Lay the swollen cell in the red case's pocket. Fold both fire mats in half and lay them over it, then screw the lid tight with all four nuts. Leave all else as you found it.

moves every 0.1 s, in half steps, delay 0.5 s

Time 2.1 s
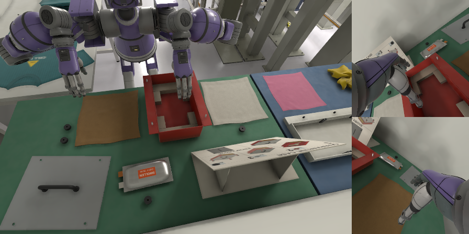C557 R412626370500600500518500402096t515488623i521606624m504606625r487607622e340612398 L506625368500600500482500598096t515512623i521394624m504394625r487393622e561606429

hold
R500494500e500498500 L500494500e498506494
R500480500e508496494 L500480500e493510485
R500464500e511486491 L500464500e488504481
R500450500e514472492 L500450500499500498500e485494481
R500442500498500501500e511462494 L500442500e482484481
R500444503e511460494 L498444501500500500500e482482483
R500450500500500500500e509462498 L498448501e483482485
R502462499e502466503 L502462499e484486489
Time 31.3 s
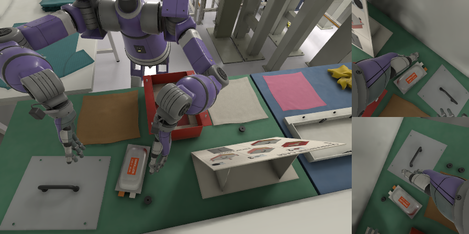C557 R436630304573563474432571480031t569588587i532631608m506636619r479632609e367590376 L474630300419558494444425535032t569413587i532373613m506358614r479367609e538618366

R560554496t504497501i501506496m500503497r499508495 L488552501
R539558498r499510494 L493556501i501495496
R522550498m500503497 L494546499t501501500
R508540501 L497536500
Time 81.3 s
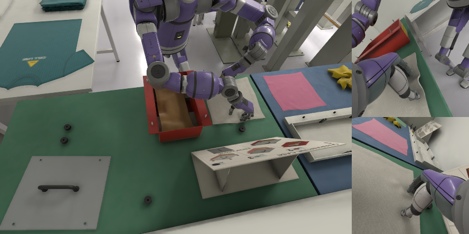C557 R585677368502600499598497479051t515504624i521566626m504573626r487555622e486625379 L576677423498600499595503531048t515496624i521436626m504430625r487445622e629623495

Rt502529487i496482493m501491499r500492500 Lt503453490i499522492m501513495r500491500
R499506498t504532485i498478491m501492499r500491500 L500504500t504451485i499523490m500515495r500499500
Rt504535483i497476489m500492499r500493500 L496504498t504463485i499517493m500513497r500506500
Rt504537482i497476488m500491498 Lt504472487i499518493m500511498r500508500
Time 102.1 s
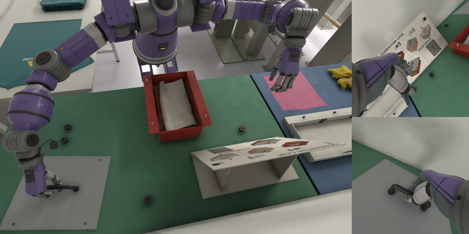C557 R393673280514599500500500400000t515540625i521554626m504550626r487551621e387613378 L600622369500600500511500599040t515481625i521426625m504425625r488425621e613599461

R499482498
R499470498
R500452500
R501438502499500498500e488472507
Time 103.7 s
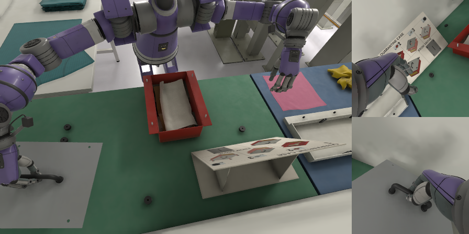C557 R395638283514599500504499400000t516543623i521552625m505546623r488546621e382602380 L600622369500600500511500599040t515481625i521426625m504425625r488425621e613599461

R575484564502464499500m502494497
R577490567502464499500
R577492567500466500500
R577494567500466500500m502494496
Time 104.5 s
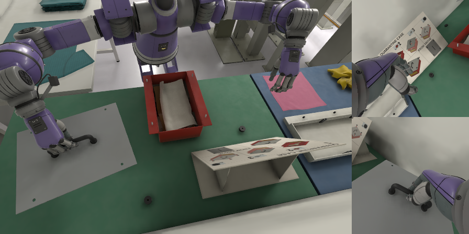C557 R423627307512599506546499411000t516544623i521552625m503544622r488546621e375597391 L600622369500600500511500599040t515481625i521426625m504425625r488425621e613599461

R580496567502464499500
R577496567500466500500e508502481
R576496565500466500500e511502479
R576494565500466500500e517504469
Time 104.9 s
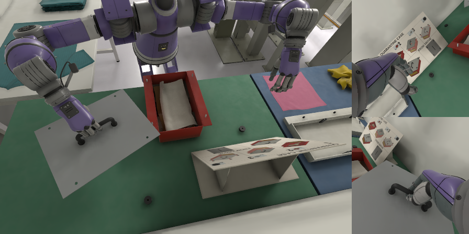C557 R440627323510599509569500428000t516544623i521552625m503544622r488546621e375597392 L600622369500600500511500599040t515481625i521426625m504425625r488425621e613599461

R577496567502464499500 L500500500
R576494565502466499500
R576494565500466500500
R578496568500464500500
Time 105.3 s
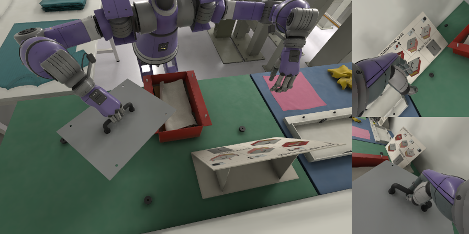C557 R457627336507599511585500447000t516544623i521552625m503544622r488546621e377598388 L600622369500600500511500599040t515481625i521426625m504425625r488425621e613599461

R576496565500466500500
R576494565502466499500t504534480m502493496
R576494565500466497500
R572496563499466498500
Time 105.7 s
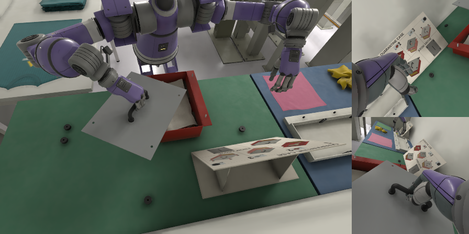C557 R471627349504599513594500467000t516544623i521552625m503544622r488546620e381599382 L600622369500600500511500599040t515481625i521426625m504425625r488425621e613600461

R564496557500470500500
R555496548500474500500
R543494535500482500500
R530496525500486500500
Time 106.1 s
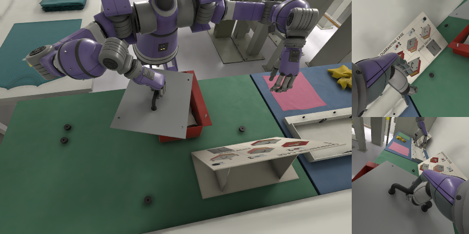C557 R487627363501599514600500492000t516544623i521552625m504544622r488546620e391602371 L600622369500600500511500599040t515481625i521426625m504425625r488425621e613600461

R515496513e514496492
Ri497473486m501492495e506494498
R501494502
hold
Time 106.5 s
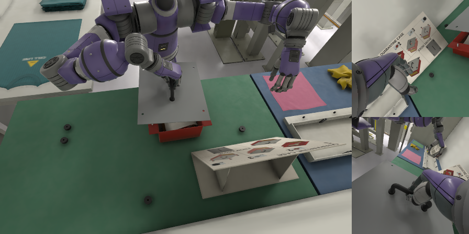C557 R499627374498599513599500513000t516544623i521552625m504544622r488546621e405605361 L600622369500600500511500599040t515481625i521426625m504425625r488425621e613600461

Rt503534480m500493495
hold
hold
R498498501
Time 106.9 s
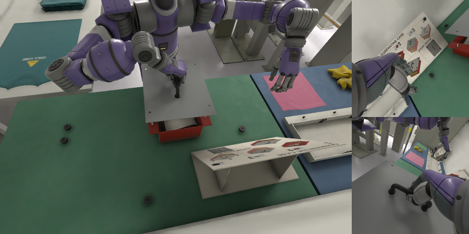C557 R502627376497599513599500517000t516544623i521552625m505544622r488546621e411604358 L600622369500600500511500599040t515481625i521426625m504425625r488425621e613599461

R498502501499498498500
R498506501
R497510500
R497514500
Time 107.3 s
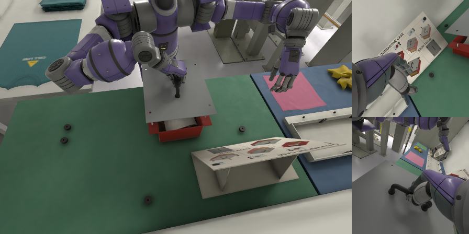C557 R502627376497599513599500517000t516543623i521552625m505543622r488546620e411605358 L600622369500600500511500599040t515481625i521426625m504425625r488425621e613599461

R497518500500498500500
R498522501
R500524500
R500526500
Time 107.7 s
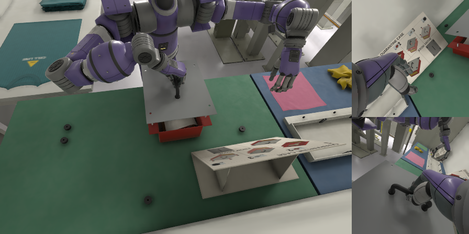C557 R502629376498599513598500518000t516543623i521552625m505543622r488546620e410606359 L600622369500600500511500599040t515481625i521426625m504425625r488425621e613599461

R500524500
R500520500
R500510500
R500502500
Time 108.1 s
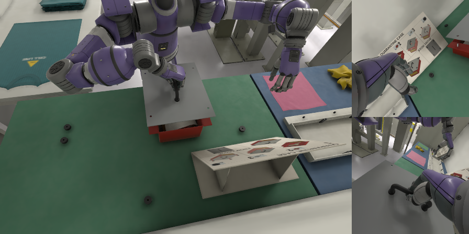C557 R502634376498599513598500519000t516543623i521552625m505543622r488546621e409608359 L600622369500600500511500599040t515481625i521426625m504425625r488425621e613599461

hold
hold
hold
hold
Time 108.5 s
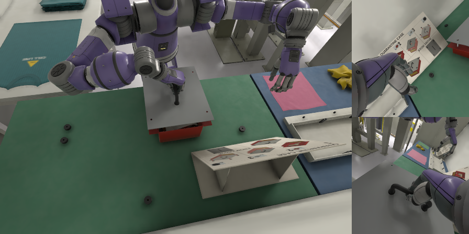C557 R502640376498599513598500519000t516543623i521552625m505543622r488546620e408611360 L600622369500600500511500599040t515481625i521426625m504425625r488425621e613599461

Rt503533481i497473485
R498496501
hold
R500500503500502500500
R501502502
R500504500
R500504500
R498506501
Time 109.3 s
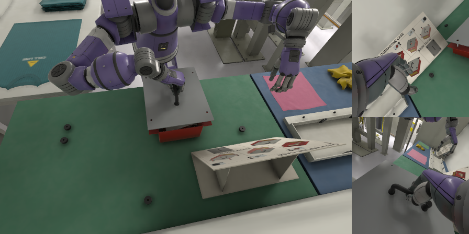C557 R502640376498599513598500519000t516543623i521552625m505543622r488546620e408611361 L600622369500600500511500599040t515481625i521426625m504425625r488425621e613599461

R498506501
R500506500
R500506500
R500506500
